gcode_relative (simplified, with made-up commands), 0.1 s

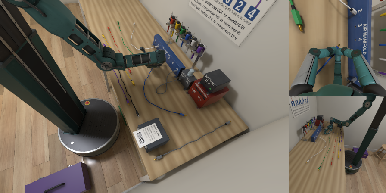R 510 291 802, 28 70 -65, 92 -1 39, 0, tips 0 -10 149, 0 0 145, -10 6 150. Base. Camera 441 -419 1432, 3 55 -84, 99 9 9

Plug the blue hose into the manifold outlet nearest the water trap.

G91 G1 X4.6 Y-5.2 Z2.4 A-1.0 B-0.1 C-4.4 S20.3
M100 (thumb) 0.0 -2.0 3.0
M100 (index) 3.0 2.0 5.0
M100 (middle) -3.0 2.0 5.0
